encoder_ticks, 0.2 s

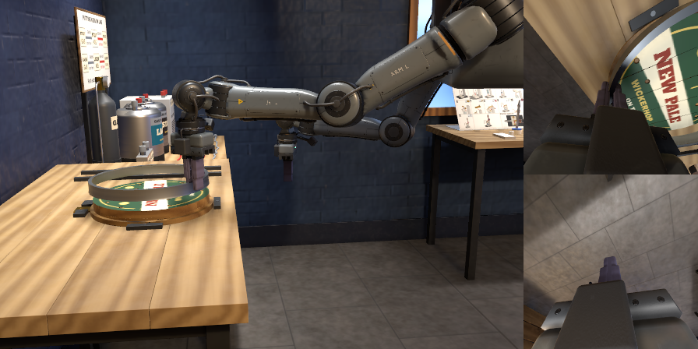R joints 19 4 14 80 -6 -99 -9, 529 -365 780, 0 0 -100, 0 -100 0, 0. L joints 53 -3 -12 45 40 -101 38, 670 212 902, -2 1 -100, 93 -37 -2, 10. Torso joints 429. Base. Camera 284 1358 1208, 19 -95 -23, -98 -19 -2
2264,2095,2212,2953,1980,921,1945,0,2648,2012,1911,2558,2506,898,2484,10,429,0,0,2048

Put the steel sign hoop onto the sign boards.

2264,2094,2213,2953,1980,922,1945,0,2646,2004,1915,2564,2509,907,2484,0,430,0,0,2048
